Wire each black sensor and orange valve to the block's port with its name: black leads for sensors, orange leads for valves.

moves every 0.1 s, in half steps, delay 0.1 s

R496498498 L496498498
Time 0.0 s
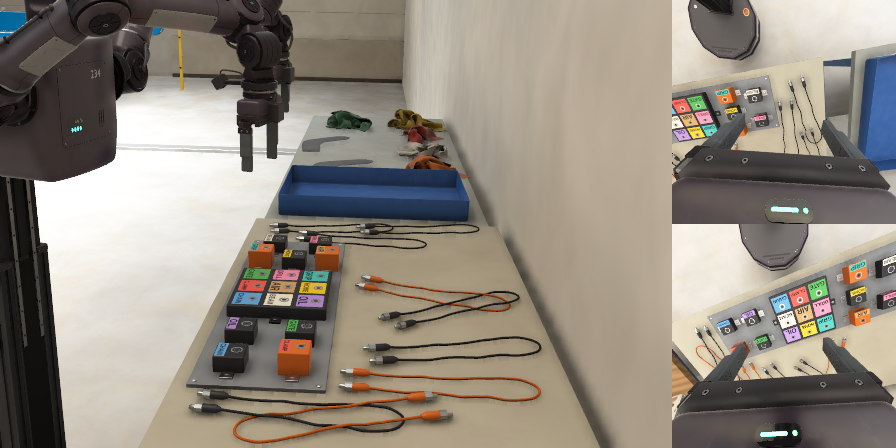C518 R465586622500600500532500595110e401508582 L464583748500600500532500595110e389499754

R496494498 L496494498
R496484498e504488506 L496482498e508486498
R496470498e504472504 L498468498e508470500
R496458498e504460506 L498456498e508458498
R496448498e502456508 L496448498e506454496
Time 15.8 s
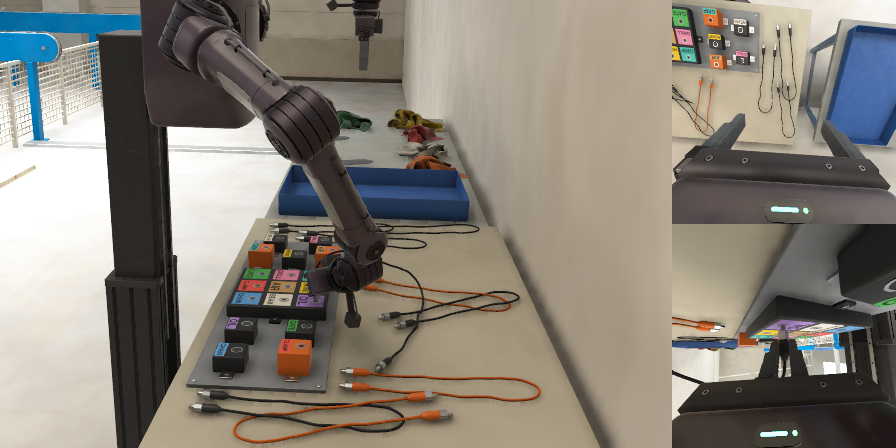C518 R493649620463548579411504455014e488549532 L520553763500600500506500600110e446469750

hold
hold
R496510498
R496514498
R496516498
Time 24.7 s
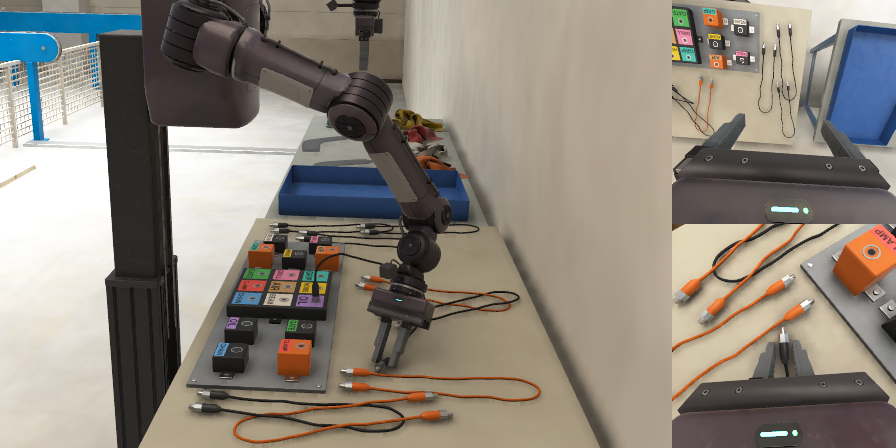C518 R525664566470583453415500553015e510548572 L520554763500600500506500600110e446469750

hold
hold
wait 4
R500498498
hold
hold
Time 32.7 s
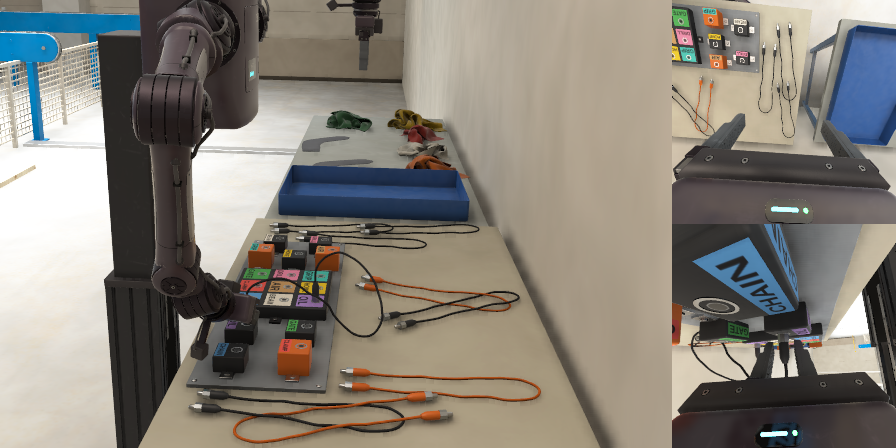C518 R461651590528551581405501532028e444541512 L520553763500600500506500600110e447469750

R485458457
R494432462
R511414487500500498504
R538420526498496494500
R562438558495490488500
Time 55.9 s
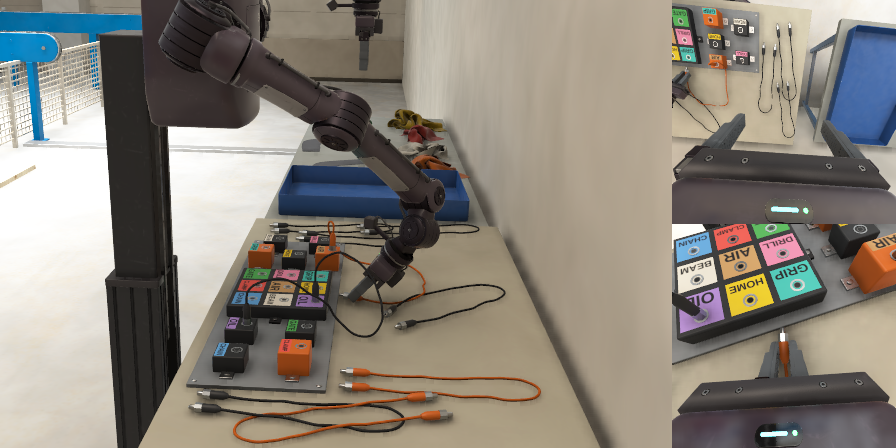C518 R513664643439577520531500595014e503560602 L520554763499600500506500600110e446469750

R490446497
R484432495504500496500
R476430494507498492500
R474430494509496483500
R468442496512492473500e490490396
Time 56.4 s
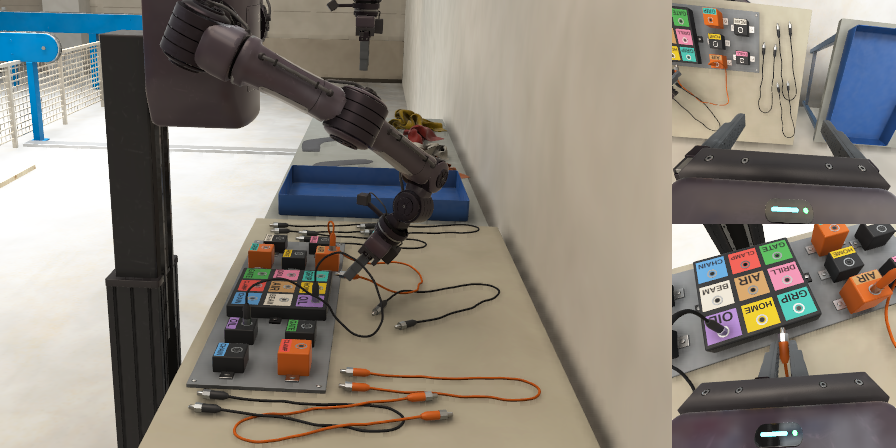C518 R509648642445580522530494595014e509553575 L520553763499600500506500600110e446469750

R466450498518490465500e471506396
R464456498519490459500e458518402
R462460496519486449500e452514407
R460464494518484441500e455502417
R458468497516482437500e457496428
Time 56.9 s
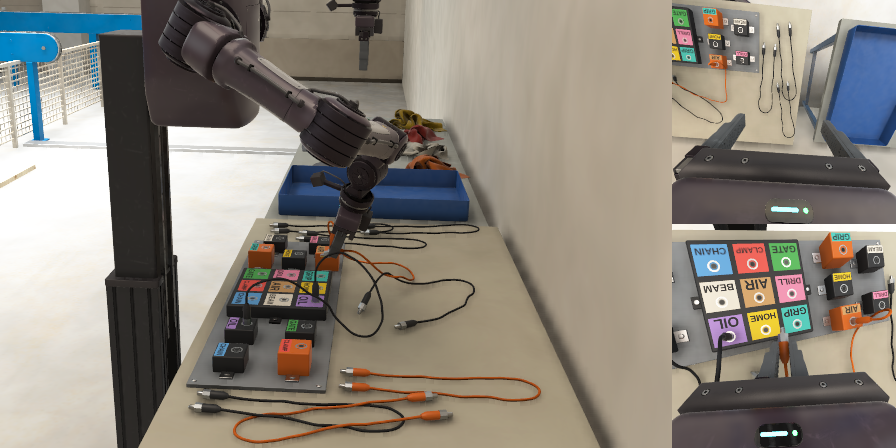C518 R500636641481593532510469595014e498555548 L520554763499600500506500600110e446469750

R458472497512480437500e460498442
R460478496508482435500e459506452
R464484498506484439500e455512459
R474490496501490456500e460512468
R484494495498494472500e471510480
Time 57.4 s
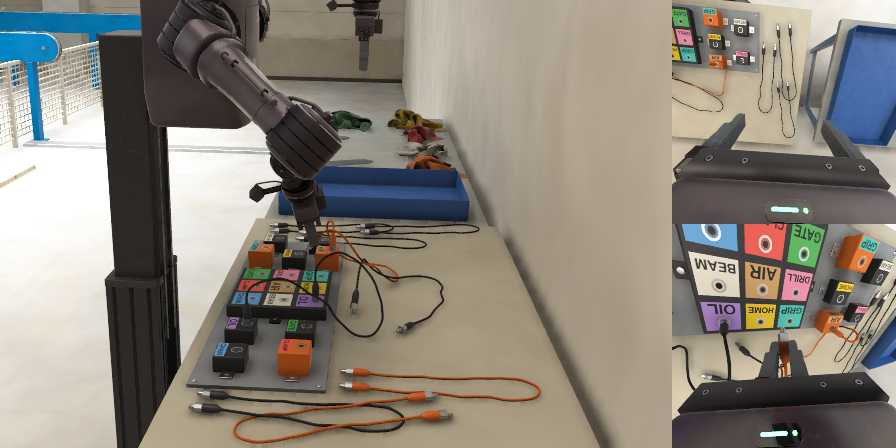C518 R490631640525589539477467591014e486557536 L520553763500600500506500600110e446469750

R488498497499496478500e481506487
R488498501501496480500e500496496
R486496501501496480500
R486496499499496478500
R488498499499496480500e566484562
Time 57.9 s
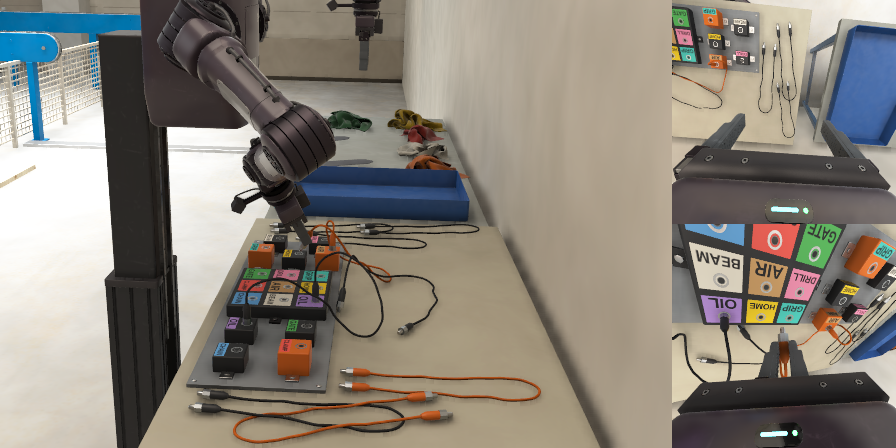C518 R487630640540583539467473591014e490555538 L520553763499600500506500600110e447469750

R492500497497496482500e559496574
R490500501499496482500e520534559
R492502498499498482500e466578530
R489504491497500482500e449586523
R489504489497500480500e462568536
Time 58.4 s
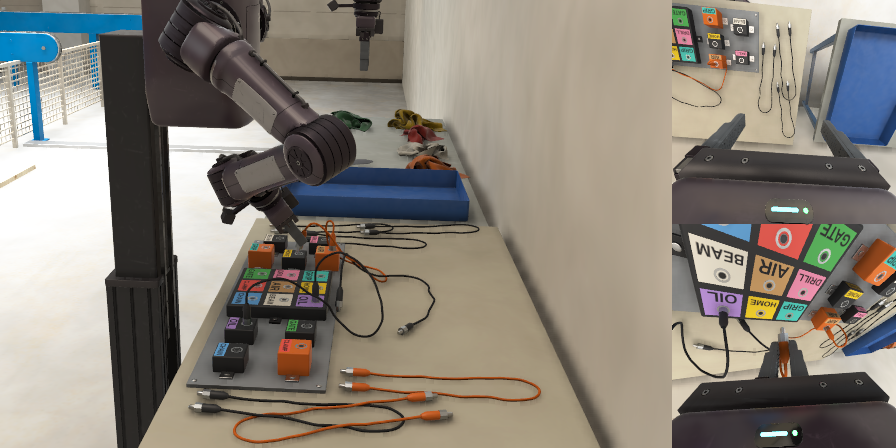C518 R484631640552576539460482590014e491566550 L520553763499600500506500600110e446469750

R486500499499500482500e443566514
R488500501499498482500e396568472
R488516493495498476500e361566457
R477536489492498468500e362554477
R471546490492498470500e387538495
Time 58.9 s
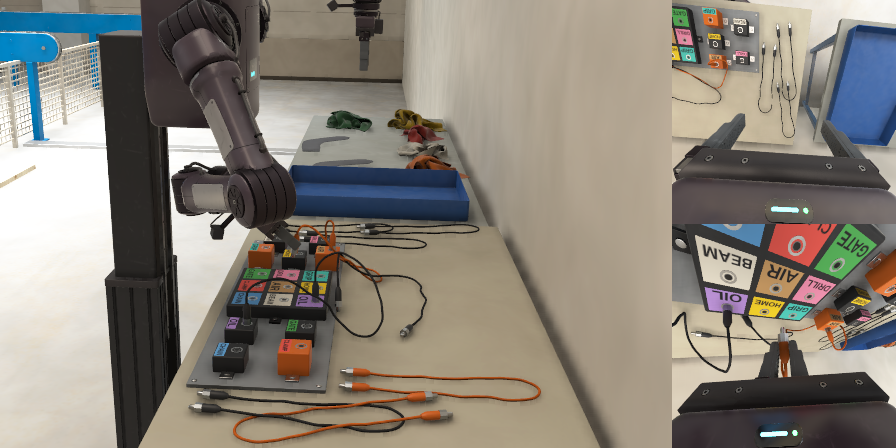C518 R480636639565566536456494590014e464583547 L520553763499600500506500600110e447469750

R480548495495498482500e428520496
R490546499e460508494
R498534498e478500495
R500520498e484500495
R498514498e486500495
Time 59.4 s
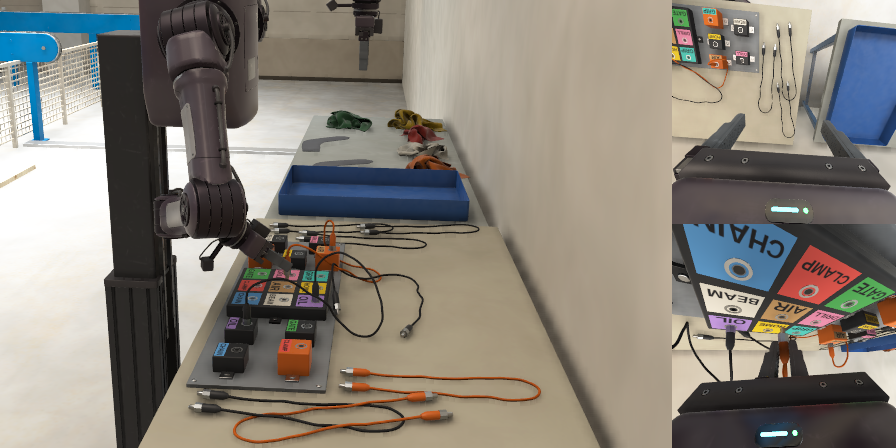C518 R478646639570562535455500589014e452586547 L521554763499600500506500600110e447469750

R496510498e488500497
hold
R496500498
hold
hold
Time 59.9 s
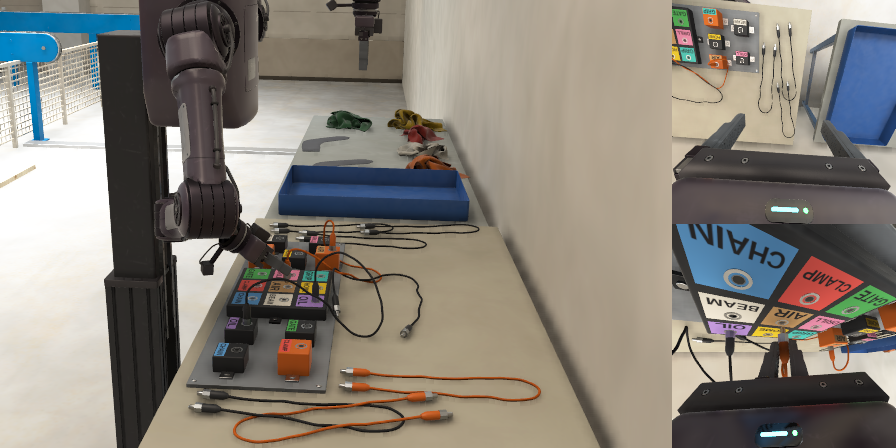C518 R478647639570562535455500589014e450586546 L520553763500600500506500600110e447469750

hold
hold
R500500498
hold
hold
hold
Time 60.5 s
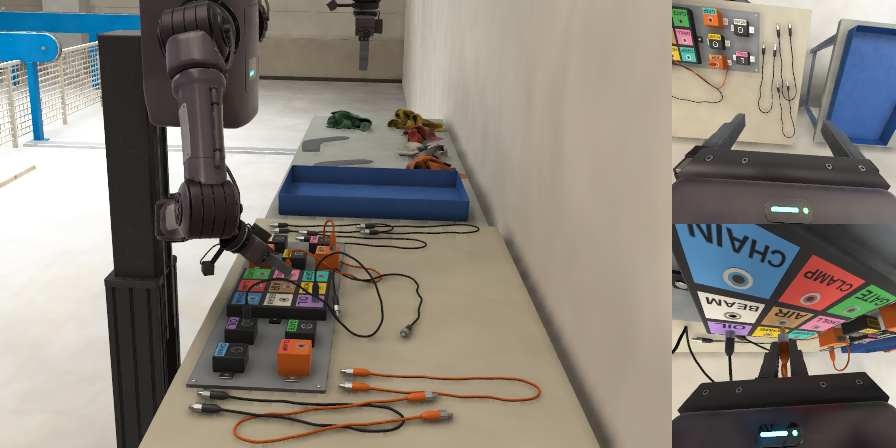C518 R478647639570562535455500589014e450586546 L520554763500600500506500600110e447469750

R498506500502500498500
R498512500502500496500e486504501
R498512498502500496500e480502499
R498510496502500496500e484500499
R498512498502500496500e484502501
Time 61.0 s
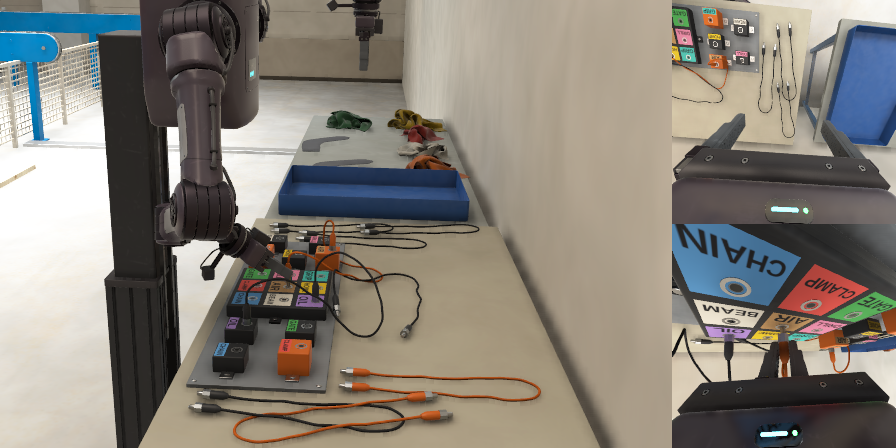C518 R478650639572559536455500589014e447586546 L520553763500600500506500600110e447469750

R498514498502500496500e484504503
R498518498502500498500e486502503
R500518500e488502503
R502522500
R502524500
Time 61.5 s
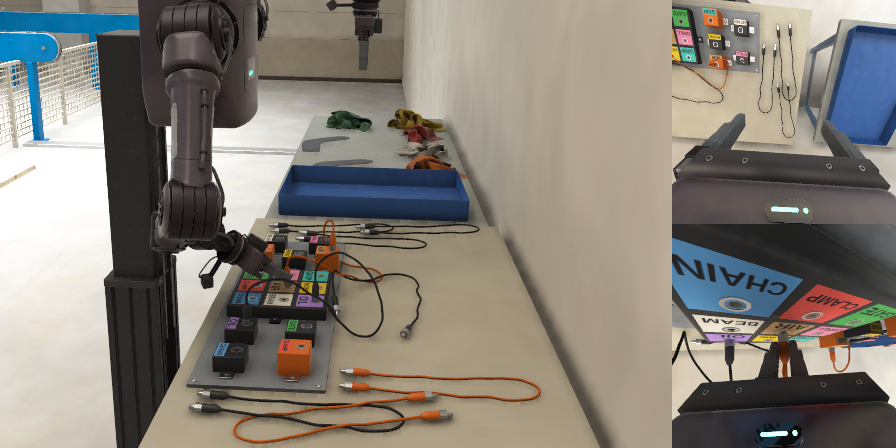C518 R478652639574557537455500590014e443587547 L520553763500600500506500600110e447469750

R502520500
R502518500
R500508500495498508500
R500500498493498510500
R498498498
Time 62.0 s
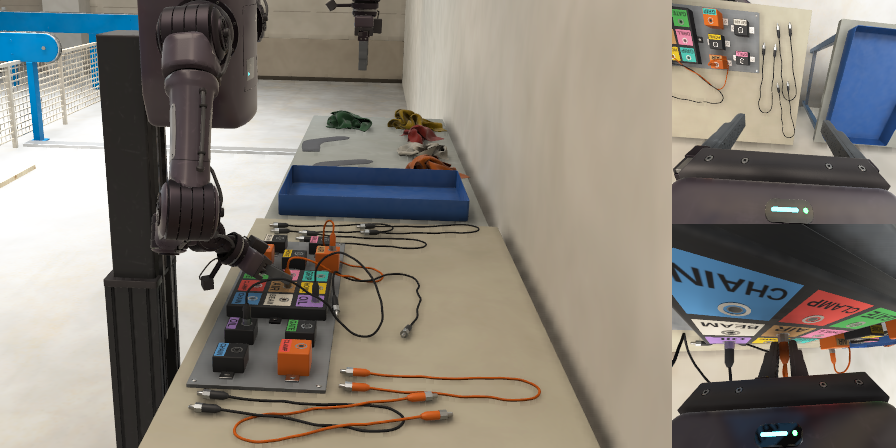C518 R478652639572559536455500589014e444587546 L520554763500600500506500600110e447469750

hold
hold
hold
hold
hold
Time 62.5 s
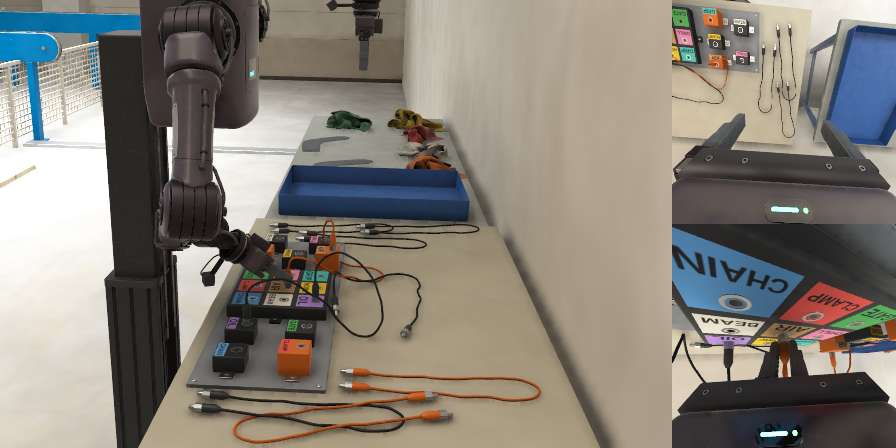C518 R478652639571560536455500589014e444586546 L520553763499600500506500600110e447469750

R498496498500500502515
hold
hold
hold
hold
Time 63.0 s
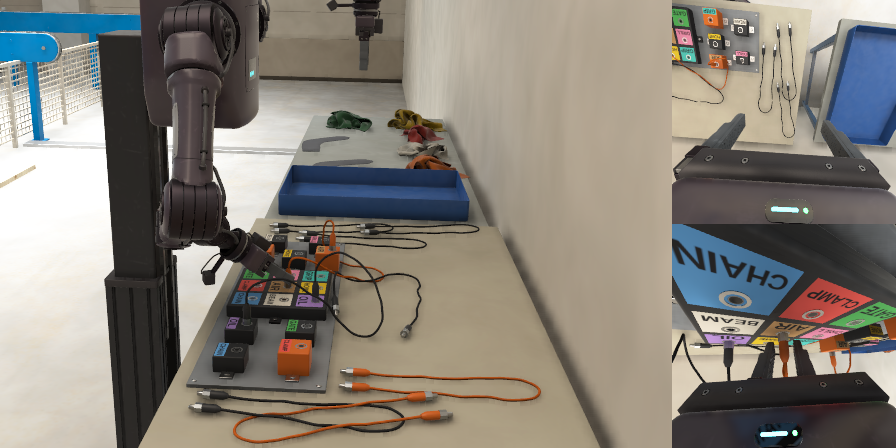C518 R478652639571561536455500589029e444586545 L520553763500600500506500600110e447469750

hold
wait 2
R498500498
hold
R498502498
R498502498
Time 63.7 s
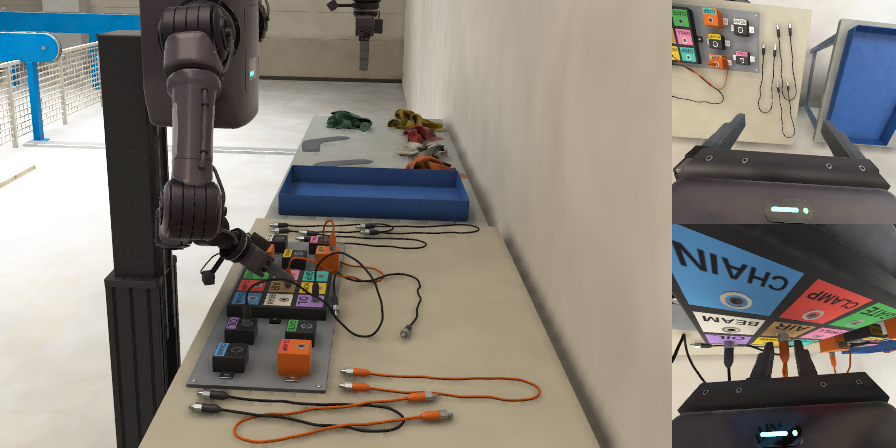C518 R478652639571561536455500589029e444586546 L520554763499600500506500600110e447469750

hold
hold
R477478487
R459452479e456484475
R466426476e436472462
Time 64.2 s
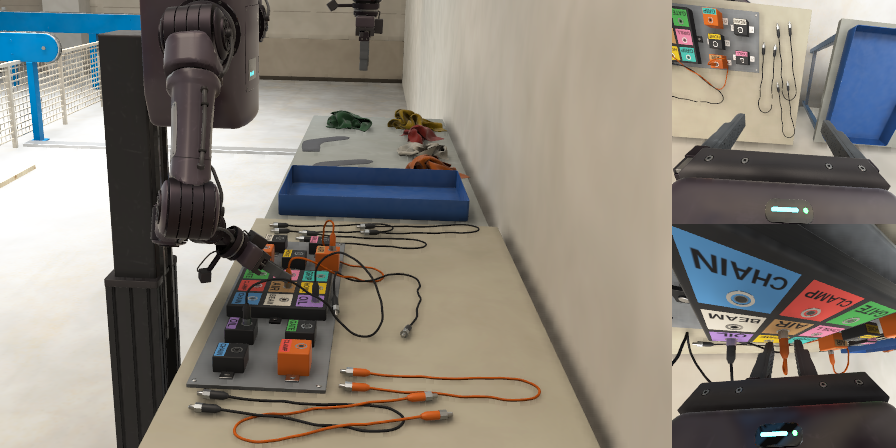C518 R474647637570561536455500589029e440585543 L521554763499600500506500600110e447469750

R489412479504504502490e440468462
R515434487513520519500e469480478
R536466496524536539500
R542484501529544544500
R536494502527548544500
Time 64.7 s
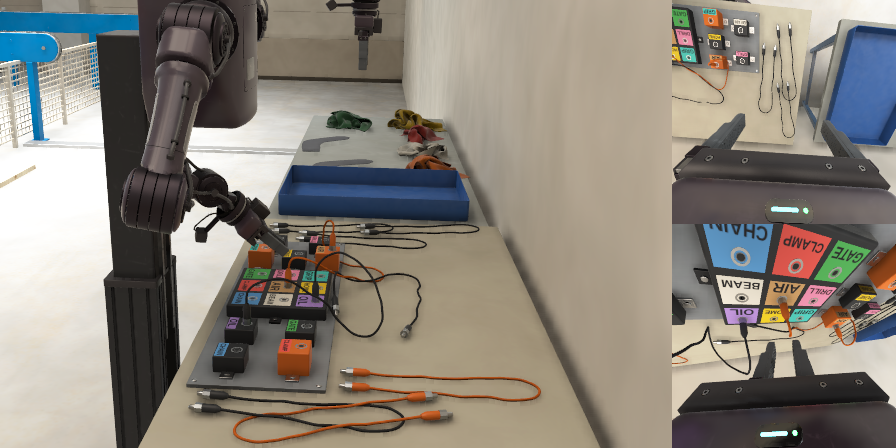C518 R479633634562572531479477595019e432581538 L520554763500600500506500600110e447469750

R530498500525550545500
R526500500523552543500
R524502501521554541500e508524536
R524504501518554539500e509528544
R528506500514556539500e514534559
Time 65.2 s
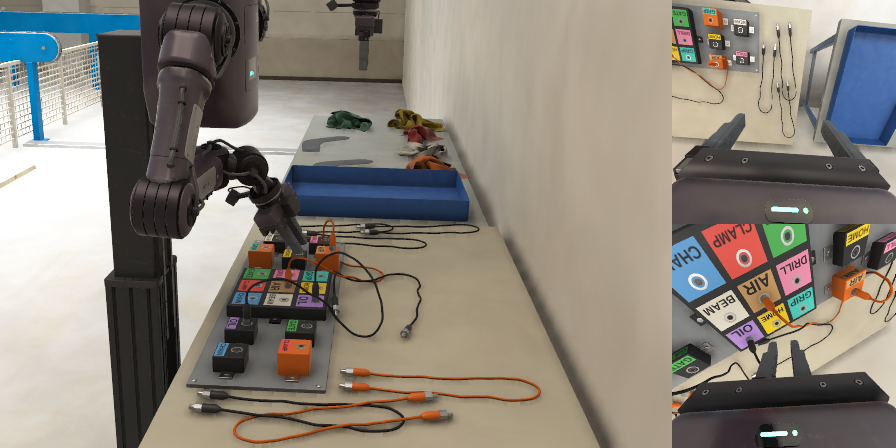C518 R488634635540589520545462581019e434587547 L520554763500600500506500600110e447469750

R528508500510558537500e542532562
R528508504508560536500e581520543
R528510502506562536500e580510531
R528512498502564534500e556508533
R526512500498564530500e539508540
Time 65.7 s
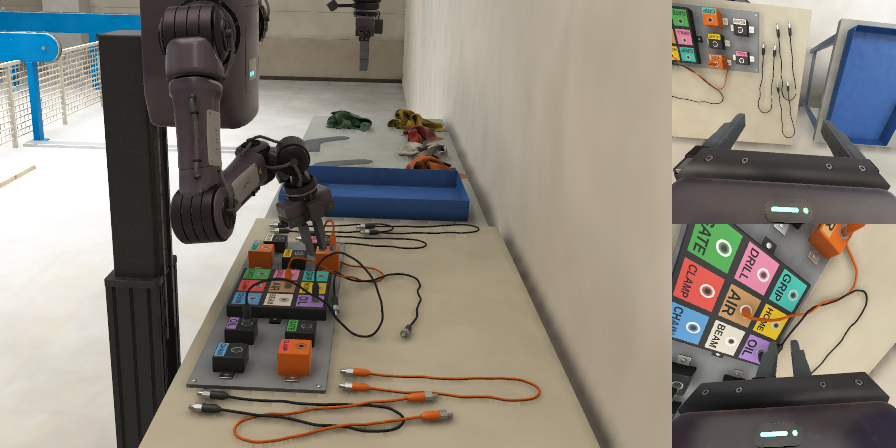C518 R496637636517598508591482537019e449592559 L521554763499600500506500600110e447469750

R526516500496562528500e537508548
R528520502496558526500e523512555
R528530504495544518500e505512554
R524536503495526510500
R512524499498512504500
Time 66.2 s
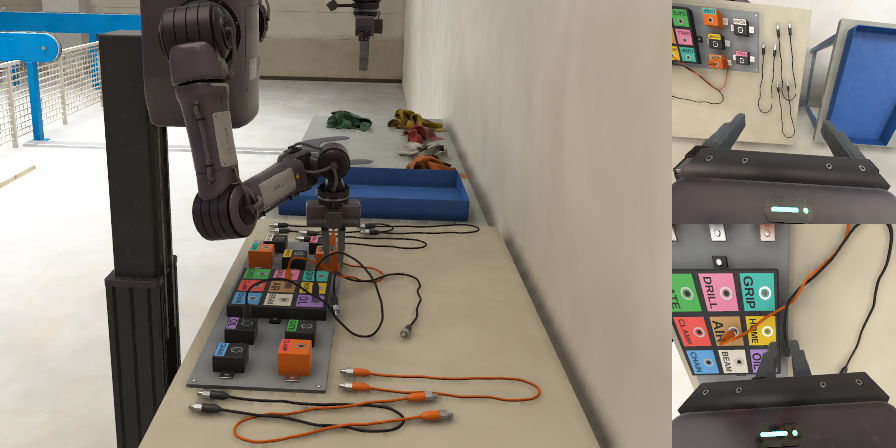C518 R504644637500600499600500497019e454595573 L520554764499600500506500600110e446469750

hold
hold
hold
hold
hold
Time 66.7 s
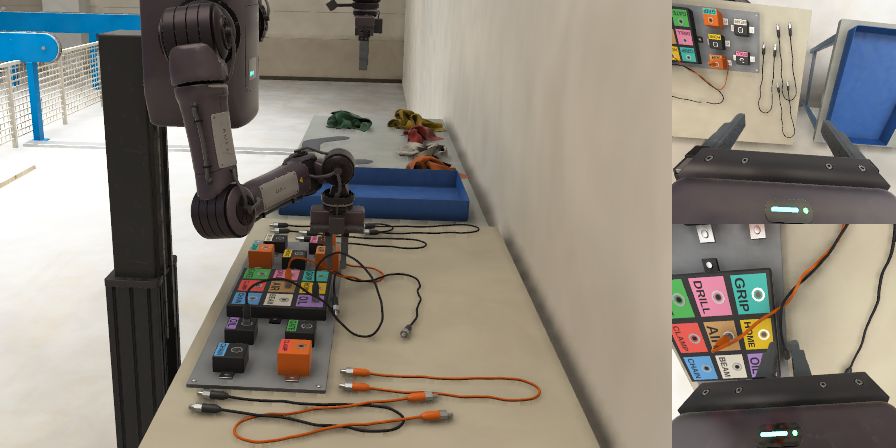C518 R504645637500600500600500497019e453595573 L520553763500600500506500600110e446469750

R500498500
hold
hold
hold
R494518504500500500497
R493538510
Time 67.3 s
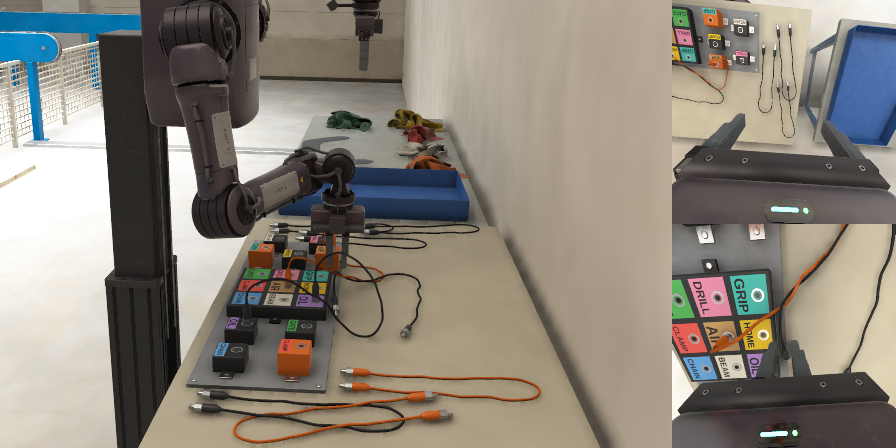C518 R504645637500600500600500497019e452596575 L520553763499600500506500600110e446469750

R493542510
R494536504
R496528500
R498520498
R498510496
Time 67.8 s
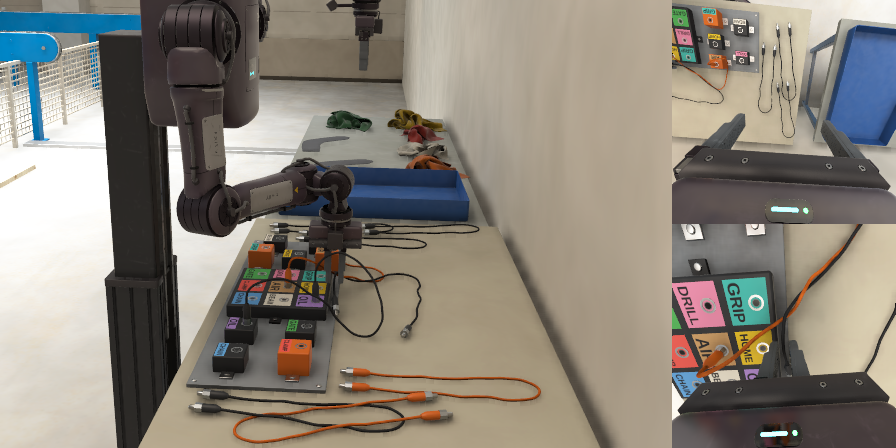C518 R503655639500600500600500497016e443597583 L520554763500600500506500600110e446469750

hold
hold
R500498500502500500484
hold
hold
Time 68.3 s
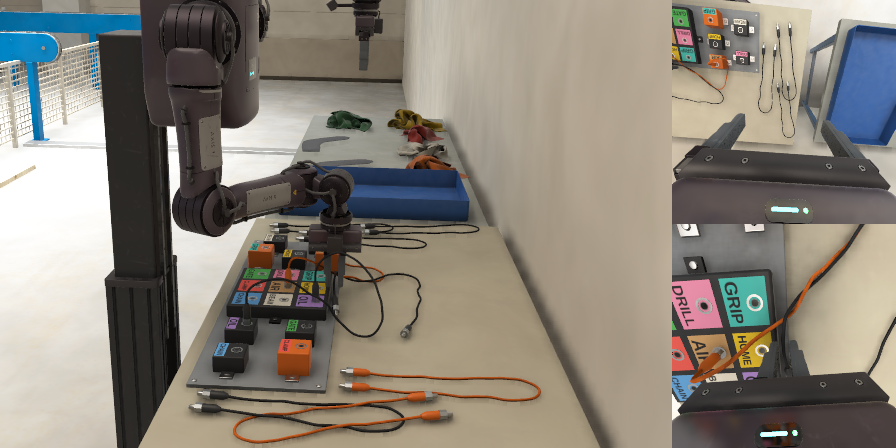C518 R503656639500600500600500497012e442597584 L520554763499600500506500600110e447469750

hold
hold
hold
hold
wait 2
Re493500490
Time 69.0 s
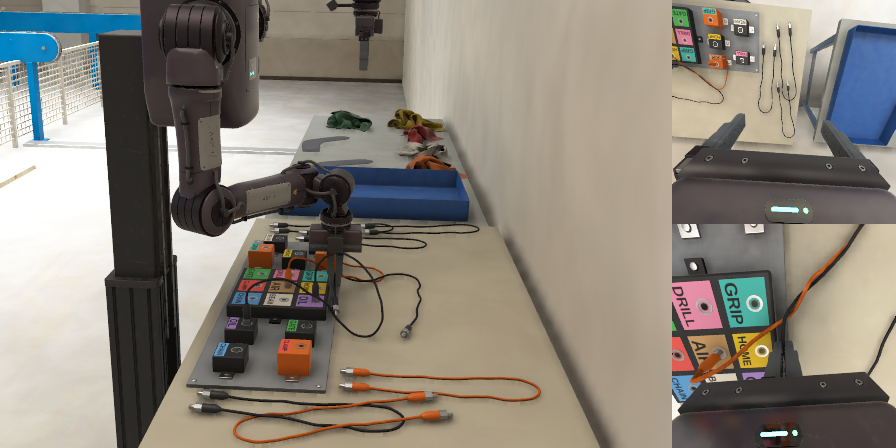C518 R503656639500600500600500497004e442597584 L520554763499600500506500600110e447469750

hold
Re485500489
hold
Re485498489
hold
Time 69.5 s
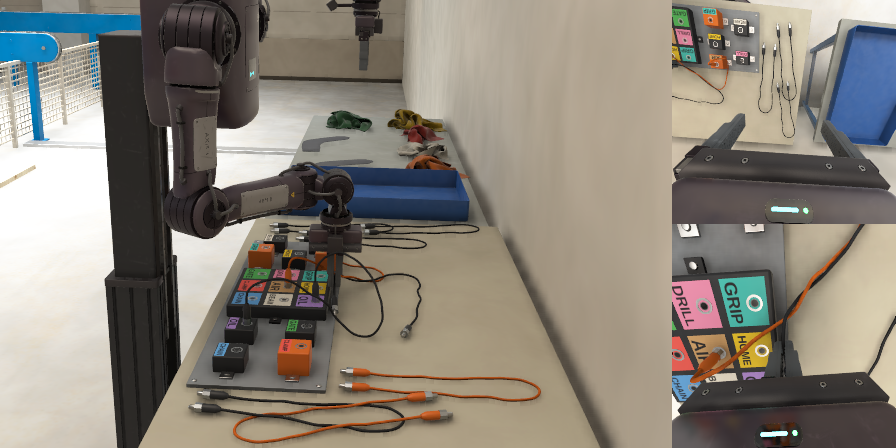C518 R503656639500600500600500497004e439597580 L520553763500600500506500600110e446469750

Re488498493
R498500498
R500498498500498500500e494500498
R518492507500494500500e509500511
R539488514500490500500
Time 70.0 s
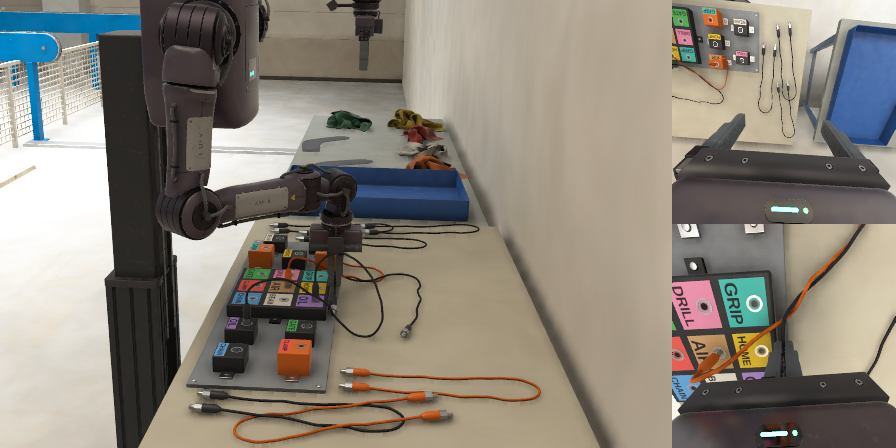C518 R505655640500600500600500499004e437597580 L520553763500600500506500600110e447469750

R559500522502482500500
R572516528502476498500
R574528527500474498500
R568536526500476498500
R547538519500484500500
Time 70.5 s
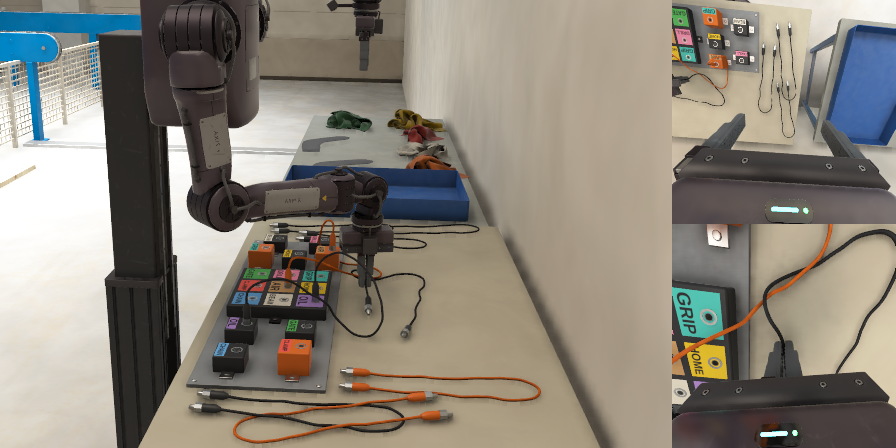C518 R525662648500600500598500521004e451596593 L521554763499600500506500600110e447469750

R527532510502492500522
R510518501502496498500
R502504498
hold
hold
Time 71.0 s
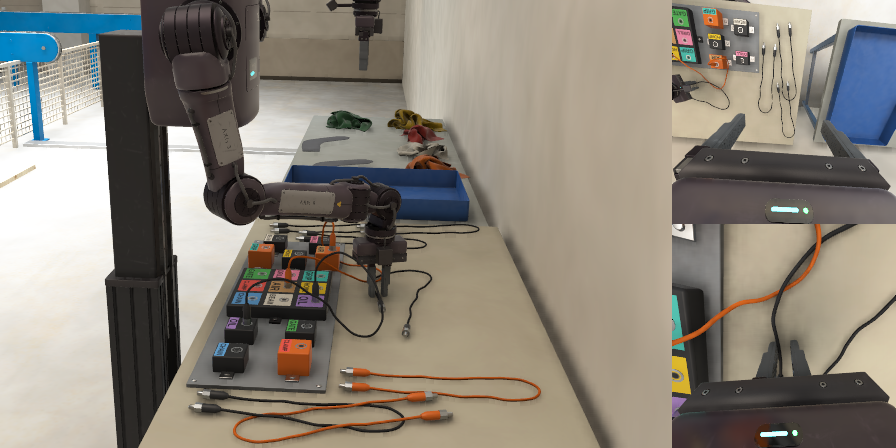C518 R527665648500600500597500524026e455595596 L520553763500600500506500600110e446469750

hold
R498496500
R498482498
R498464496
R499452490
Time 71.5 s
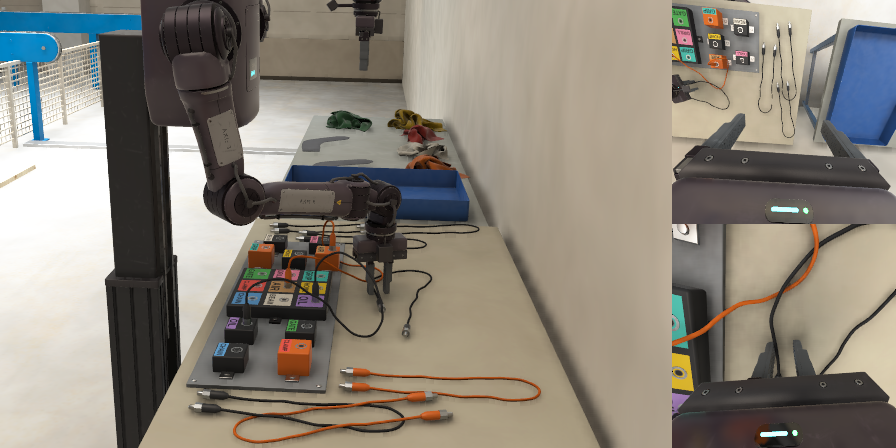C518 R527660648500600500597500524026e454595595 L520554763499600500506500600110e446469750

R501452484
R501470486
hold
R498498500
R498498500
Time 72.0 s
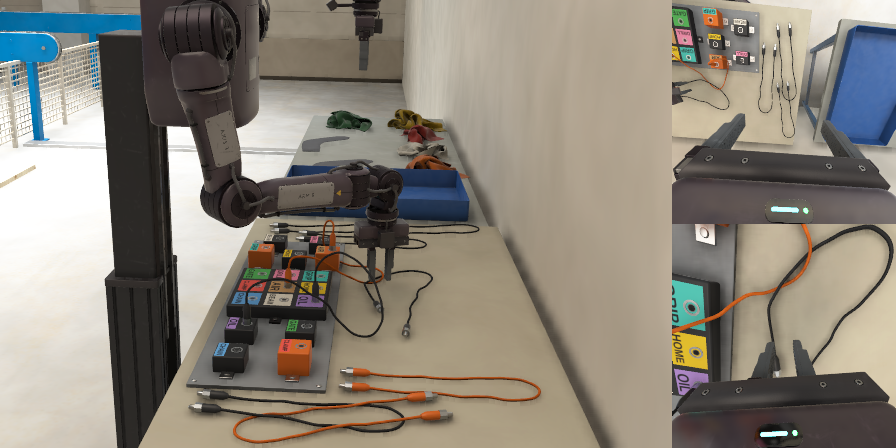C518 R528655646500600500597500523026e454595594 L520553763499600500506500600110e446469750

R498492498
R498466492
R499436482
R503422456500492498500
R509426425498482496500
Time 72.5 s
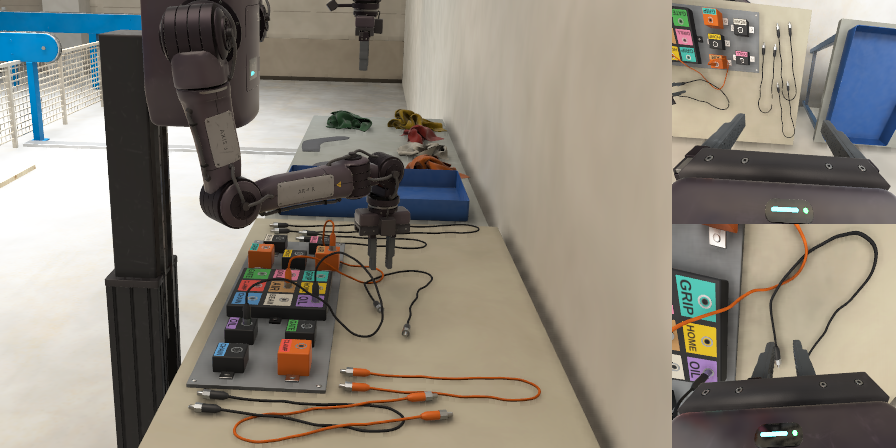C518 R528643642501600500597499526026e453596591 L520554763499600500506500600110e446469750

R518456399494468492500
R525488382491454489500
R528506374489444487500
R526512374487438487500
R524512376483436487500
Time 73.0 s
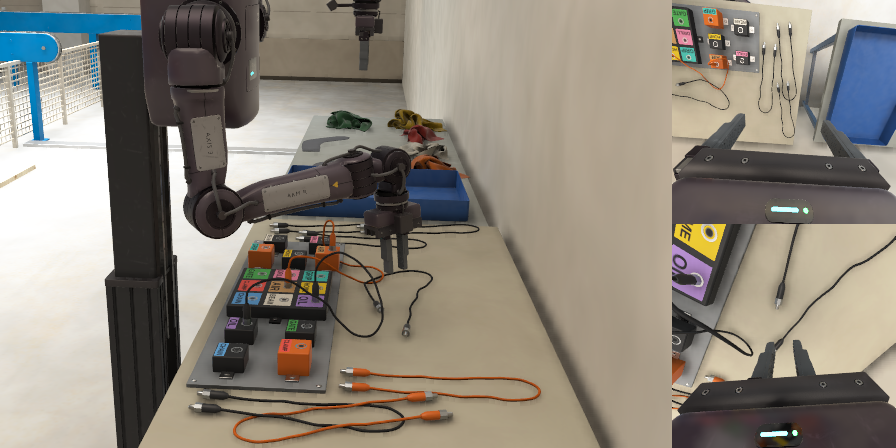C518 R536639608514599494571494570026e445597579 L520553763499600500506500600110e446469750

R522510378481432487500
R521504382479432487500
R517498387477430489500
R513494393475430492500e492494460
R512490399473432492500
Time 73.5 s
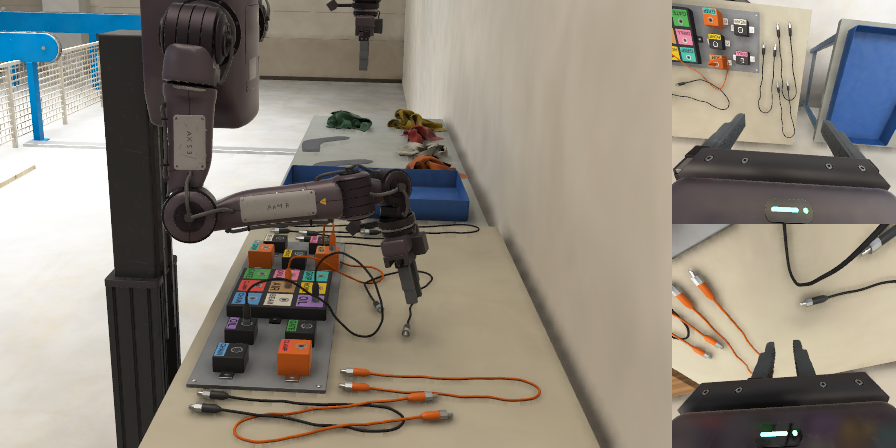C518 R541640580529595489519506598026e438595569 L520554763500600500506500600110e446469750

R510484407474432494500
R507480415472432496500
R503476424472434498500
R502472428472434498500
R502468436470434500500
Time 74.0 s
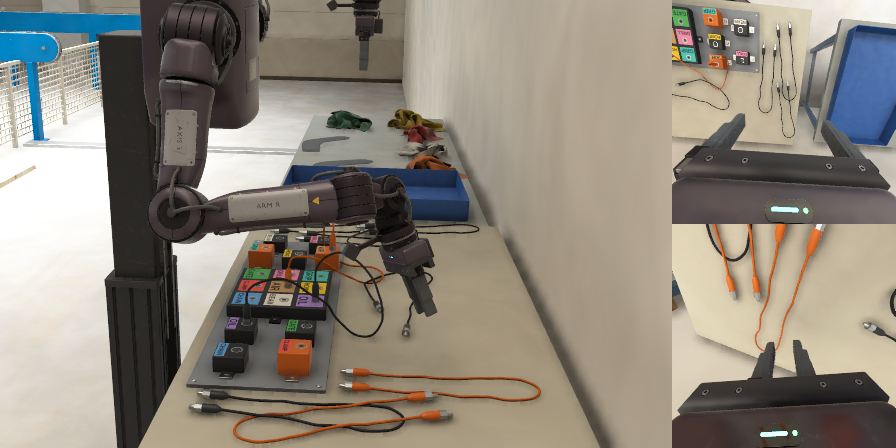C518 R543634557541590487458531585026e437590554 L520554763499600500506500600110e446469750

R498468442468434502500
R497466450470434502500
R495466454470434502500
R494464460468434504500
R492464468468436506500
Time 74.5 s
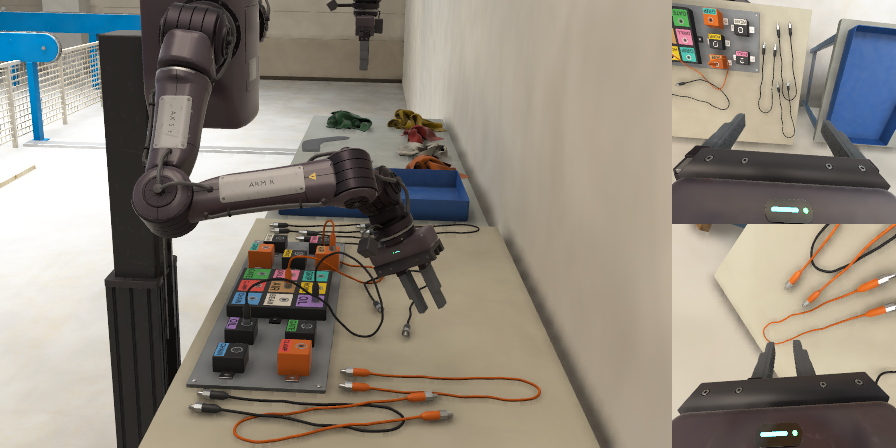C518 R543625544547588488418548531026e436578534 L520553763499600500506500600110e446469750

R490464475468436506500
R489464477468434506500
R485464481468434508500
R483464485469436510500e506456468
R483466489469436510500
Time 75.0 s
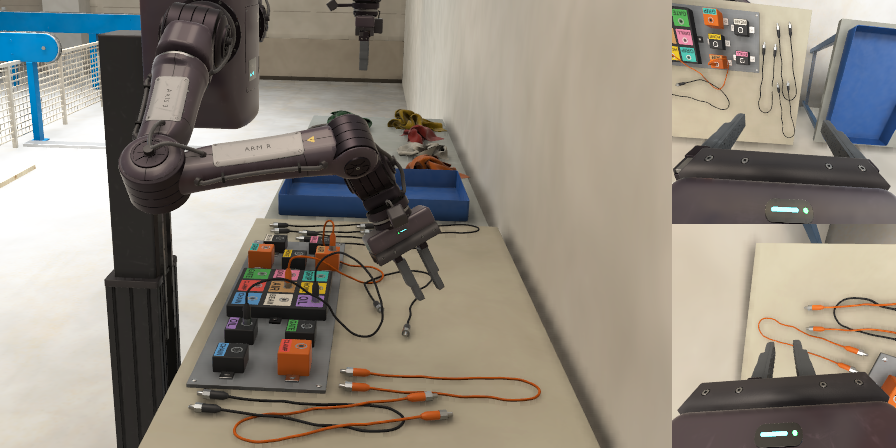C518 R540615538547588491417541463026e436564522 L520553763499600500506500600110e446469750

R481468491469434512500e510436461
R478468493469434514500e511420457
R478468493469436514500e514412461
R476472494471438514500e514414469
R475474488473440516500
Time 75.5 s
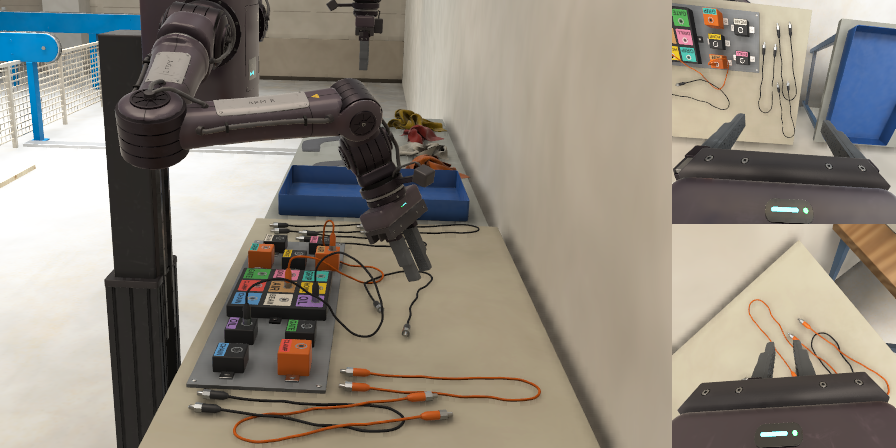C518 R534606536540591491459509409026e438543512 L520554763499600500506500600110e447469750

R478480475481454513500
R486484467489472509500
R490492475494486504500
hold
hold
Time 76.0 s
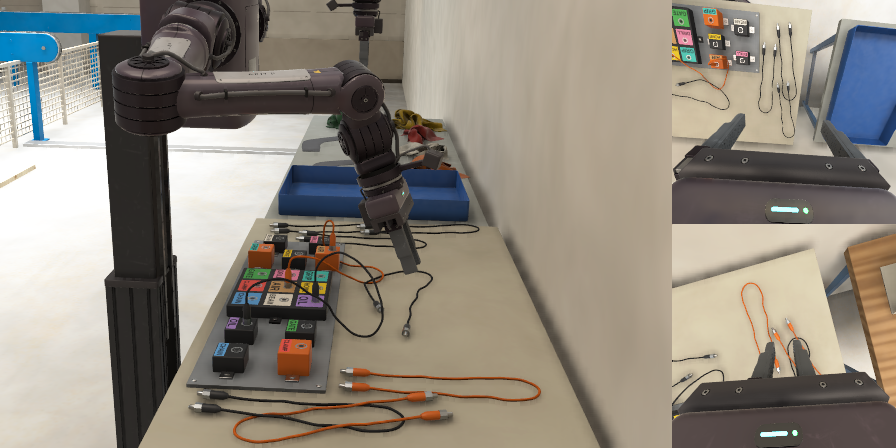C518 R532604530536593492477500403026e438536510 L520553763500600500506500600110e446469750

hold
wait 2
R494498500
R492498498
hold
hold
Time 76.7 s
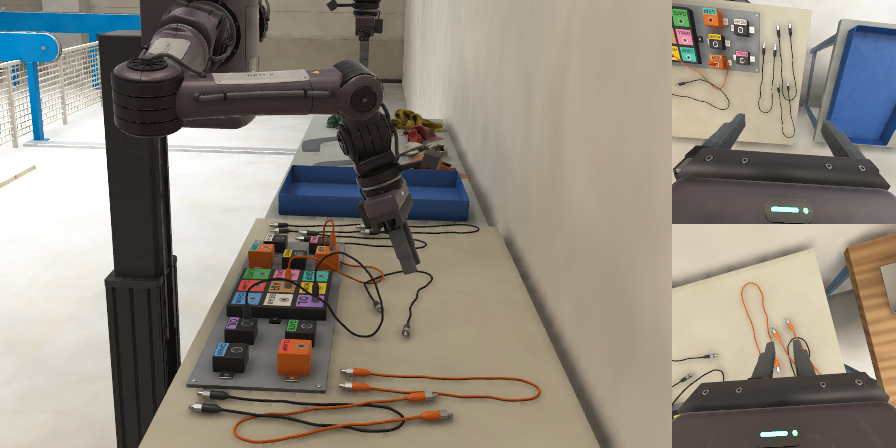C518 R532604530536593492477500403026e437537511 L520553763499600500506500600110e446469750

hold
hold
L498502500500502500500
L498506500498506500500
L496512502498512498500
L496516502498518498500e501514514
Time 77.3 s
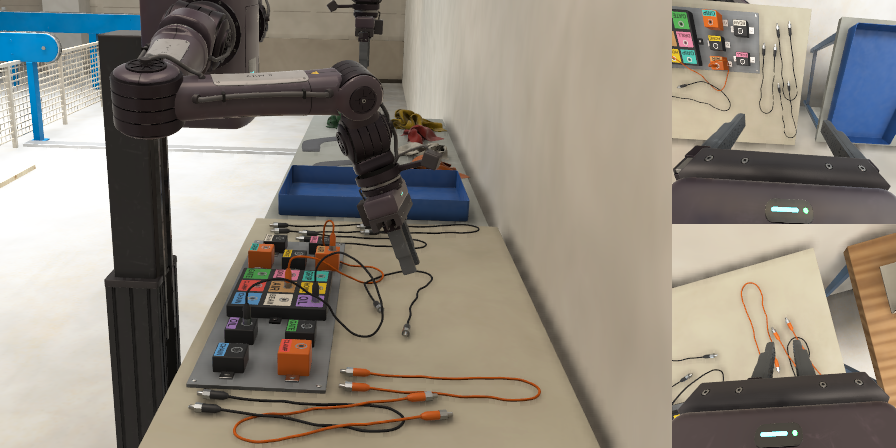C518 R532604530536593491477500403026e437537511 L520555763500600499511501599110e446469750

L498522500496522498500
L500526500496526496500
R496500500 L500532500496530496500e501520518
L500536498494534496500e503528524
L500542496494538494500e503530524
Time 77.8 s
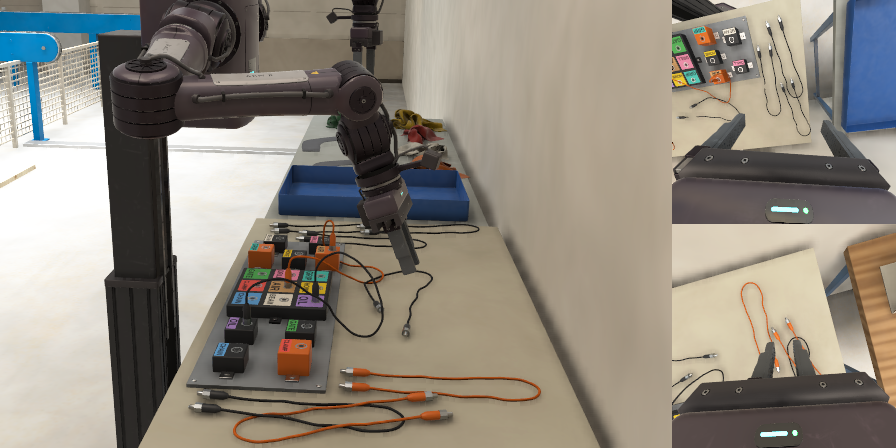C518 R532604530536593491477500403026e437537511 L521564763502600494541505591110e446475755

L502546494494544492500e501530522
L503550490493548490500e503534524
L503554486493552490500e506538526
L505556480495554488500e506542526
L504560474493558486500e506546526
